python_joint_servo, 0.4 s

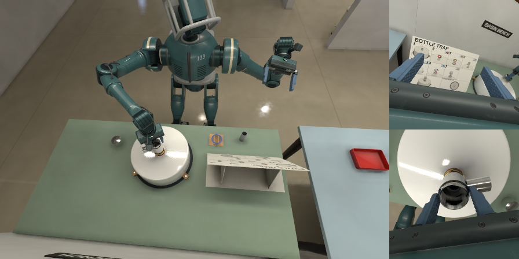R joints 112 26 -108 76 -69 87 19, 539 -139 960, 1 0 -100, 47 -88 0, 58. L joints 0 57 72 137 -89 88 21, 324 402 1159, 95 -19 -24, -16 -97 16, 110. Torso joints 301. Base. Camera 881 102 1736, -48 -6 -87, -7 100 -3
right.servo_j([1.955, 0.445, -1.891, 1.330, -1.206, 1.512, 0.328])
right.gripper.move(0.058)
left.servo_j([-0.004, 0.991, 1.253, 2.387, -1.558, 1.538, 0.374])
left.gripper.move(0.110)
torso.move(0.301)
base.move(0.000, 0.000, 0.000)

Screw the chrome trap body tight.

right.servo_j([1.960, 0.443, -1.900, 1.330, -1.199, 1.508, 0.431])
right.gripper.move(0.048)
